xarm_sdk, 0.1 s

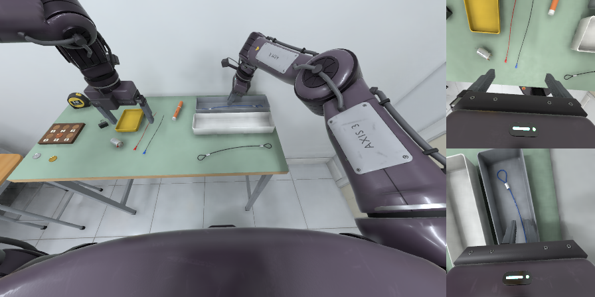R 706 -54 842, 4 37 -93, 99 -11 0, 18. L 485 281 947, 0 0 -100, 0 -100 0, 110. Camera 128 -1 1292, 56 -2 -83, -3 -100 0
right.set_servo_cartesian([706.0, -53.6, 842.0, -179.9, -21.9, 83.7])
right.set_gripper_position(141)
left.set_servo_cartesian([485.5, 280.9, 947.1, 179.9, 0.1, 0.0])
left.set_gripper_position(850)

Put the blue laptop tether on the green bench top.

right.set_servo_cartesian([706.8, -53.4, 821.0, -180.0, -21.9, 83.7])
left.set_servo_cartesian([485.8, 280.7, 946.8, 180.0, 0.1, 0.0])
